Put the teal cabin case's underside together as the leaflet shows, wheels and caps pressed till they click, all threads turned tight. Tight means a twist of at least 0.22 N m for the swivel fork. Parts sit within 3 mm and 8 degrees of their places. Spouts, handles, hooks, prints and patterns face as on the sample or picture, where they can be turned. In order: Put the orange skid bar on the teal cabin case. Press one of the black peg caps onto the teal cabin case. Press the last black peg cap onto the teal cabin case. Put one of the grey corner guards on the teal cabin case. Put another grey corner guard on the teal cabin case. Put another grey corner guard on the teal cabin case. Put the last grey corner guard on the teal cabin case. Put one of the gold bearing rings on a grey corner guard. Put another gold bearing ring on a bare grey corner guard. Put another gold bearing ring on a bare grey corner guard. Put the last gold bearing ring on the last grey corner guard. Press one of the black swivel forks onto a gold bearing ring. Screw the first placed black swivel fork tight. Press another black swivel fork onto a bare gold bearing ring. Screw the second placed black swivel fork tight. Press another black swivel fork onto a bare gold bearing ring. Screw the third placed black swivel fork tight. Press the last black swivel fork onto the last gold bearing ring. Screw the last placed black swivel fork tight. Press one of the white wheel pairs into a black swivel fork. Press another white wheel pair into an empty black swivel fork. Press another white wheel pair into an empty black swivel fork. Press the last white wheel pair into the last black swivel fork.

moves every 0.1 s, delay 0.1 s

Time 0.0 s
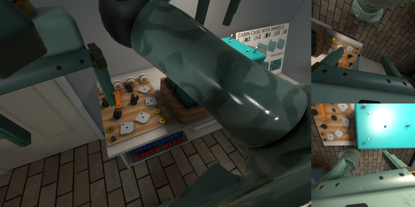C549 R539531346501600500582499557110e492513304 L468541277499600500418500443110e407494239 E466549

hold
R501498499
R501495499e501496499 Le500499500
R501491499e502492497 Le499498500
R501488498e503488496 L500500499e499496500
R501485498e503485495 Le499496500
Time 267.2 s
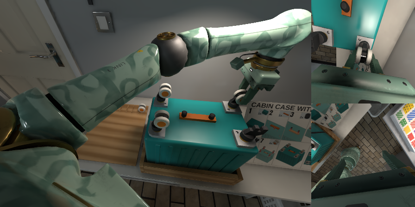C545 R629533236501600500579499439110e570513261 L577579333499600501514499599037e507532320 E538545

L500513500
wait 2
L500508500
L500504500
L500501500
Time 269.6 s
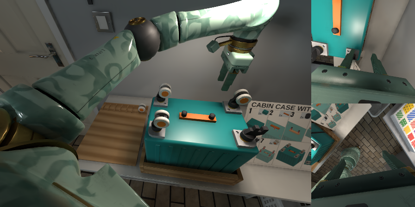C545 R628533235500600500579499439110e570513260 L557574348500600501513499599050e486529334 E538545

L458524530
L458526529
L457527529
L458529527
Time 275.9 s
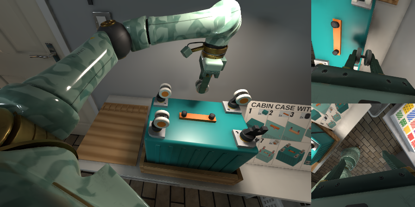C545 R628533236501600499579499439110e570513261 L546574340498600501515499599037e475528339 E538545

L530484454
L530486453499501499500
L530488452
L530490452
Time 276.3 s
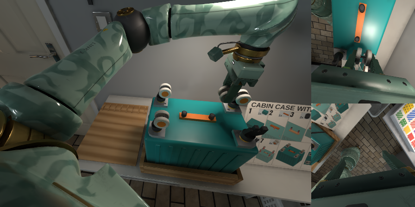C545 R628533236501600499579499439110e570513261 L559568321499600501516499599037e489521332 E538545

L530492452
L528495456
L523497463500501500500
L515500474
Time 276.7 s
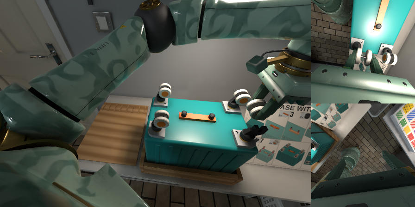C545 R628533236501600499579499439110e570513261 L571566303499600501516499599037e502518321 E538545

L508502486
L503502495
hold
hold
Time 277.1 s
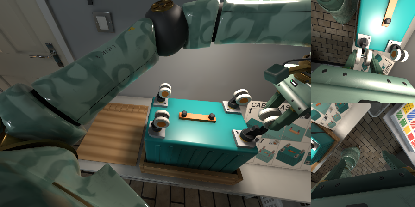C545 R628533236500600499579499439110e570513261 L573566299499600501517499599037e504518319 E538545

hold
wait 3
L499507500
L498515500
L498520500
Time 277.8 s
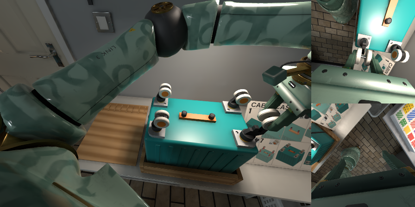C545 R629533236500600500579499439110e570513261 L573570300499600501517499599037e504520320 E538545

L498520500
L499517500
L499513500
L500512499
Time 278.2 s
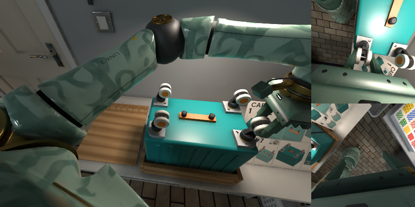C545 R628533236500600500579499439110e570513261 L572577300499600501517499599037e504525321 E538545

L500512499
L500511499
L500512499
hold
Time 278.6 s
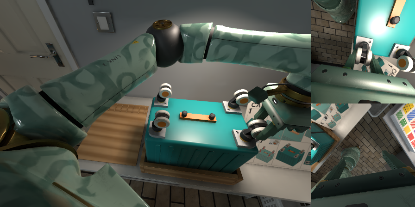C545 R629533236501600500579499439110e571514261 L573579300500600501517499599037e504526322 E538545

L500513500
L500513500
hold
L500512500
L500508500
L500504500
L500501500
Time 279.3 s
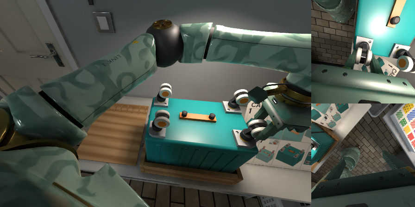C545 R629533236501600500579499439110e570514261 L573579300500600501517499599037e504526322 E538545

L500499500
L500498500
hold
hold
L500498500500500501513
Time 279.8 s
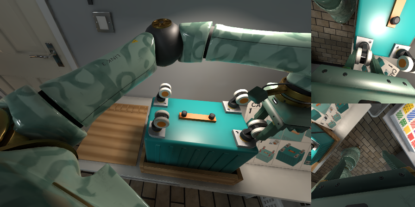C545 R628533235501600500579499439110e570513261 L572579300500600501517499599037e504526322 E538545

hold
hold
hold
L499497499
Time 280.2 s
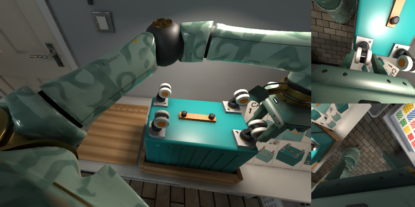C545 R628533236500600500579499439110e570513261 L572578300499600501517499599050e504525321 E538545

L500492499
L500481500
L499469500
L493465494
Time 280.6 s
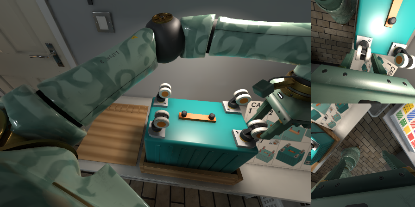C545 R628533236500600499579499439110e570513261 L572573300499600501517499599050e504523321 E538545

L483470483
L476480477
L475491477500500500500
L480498481
